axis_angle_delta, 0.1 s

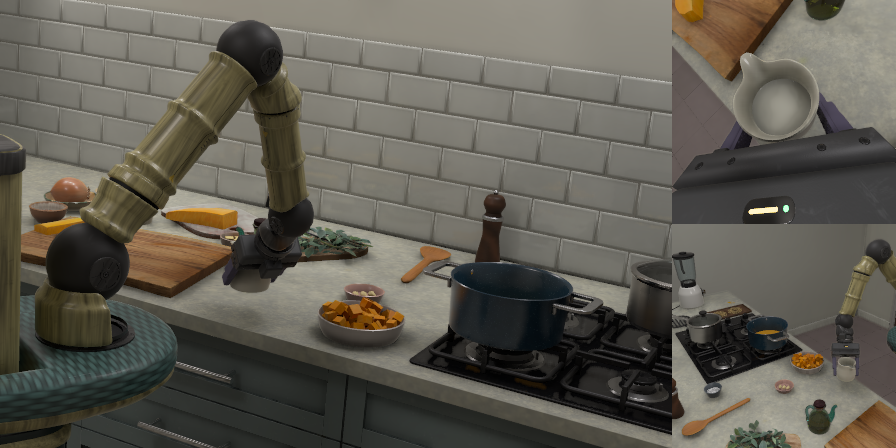R 474 243 971, 10 70 -71, 99 -15 0, 77. Camera -531 -1431 1595, 56 79 -25, 83 -56 9

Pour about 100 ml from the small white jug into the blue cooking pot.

position: 1.8 -2.8 4.0; rotation: 0.00 -0.01 -1.00 2.0; gripper: 6.7
